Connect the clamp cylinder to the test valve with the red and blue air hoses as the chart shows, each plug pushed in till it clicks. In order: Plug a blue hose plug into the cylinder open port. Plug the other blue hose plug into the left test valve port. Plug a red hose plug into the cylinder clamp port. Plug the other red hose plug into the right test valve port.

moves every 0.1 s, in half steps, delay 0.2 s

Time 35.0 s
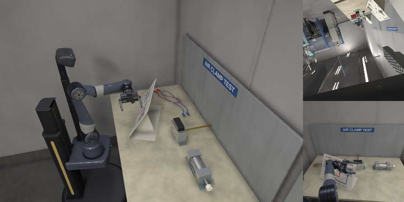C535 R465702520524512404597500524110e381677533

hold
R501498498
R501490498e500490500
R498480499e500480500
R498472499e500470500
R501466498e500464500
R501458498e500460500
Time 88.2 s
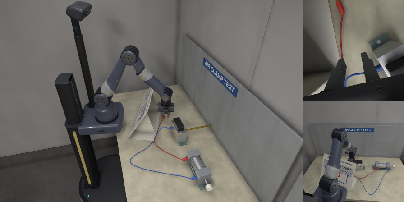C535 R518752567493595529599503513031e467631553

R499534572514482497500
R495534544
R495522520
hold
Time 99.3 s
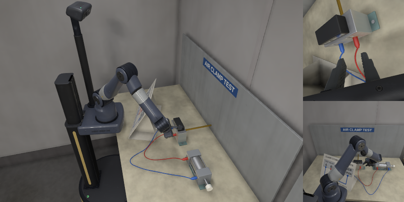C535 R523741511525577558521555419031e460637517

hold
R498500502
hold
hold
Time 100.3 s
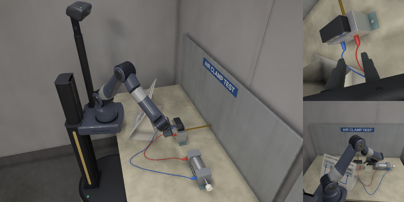C535 R523738510525577559521555419031e460637517

done
